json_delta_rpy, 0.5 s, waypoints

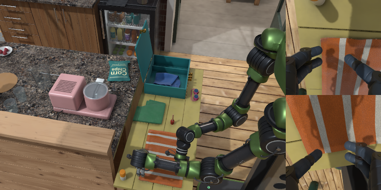R 406 106 69, 0 1 -100, -11 -99 -1, 40, tips 0 -29 145, 12 28 147, -12 28 147. L 601 151 74, 0 0 -100, -5 -100 0, 39, tips 0 29 145, 12 -28 147, -12 -27 146. Base. Camera 438 921 1472, 14 -68 -72, -98 -20 -1

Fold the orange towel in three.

{"right": {"position": {"x": -5.0, "y": 48.4, "z": -44.1}, "thumb": {"thumb_x": 0.0, "thumb_y": -0.3, "thumb_z": 0.0}, "index": {"index_x": 0.0, "index_y": -0.2, "index_z": 0.3}, "middle": {"middle_x": 0.0, "middle_y": 0.4, "middle_z": 0.4}}, "left": {"position": {"x": -3.2, "y": 2.7, "z": -49.2}, "thumb": {"thumb_x": 0.0, "thumb_y": -0.5, "thumb_z": -0.2}, "index": {"index_x": 0.0, "index_y": 0.0, "index_z": -0.5}, "middle": {"middle_x": 0.0, "middle_y": 0.4, "middle_z": 0.2}}, "base": {"forward": 0.1, "left": 0.0, "turn_left": 0.0}}
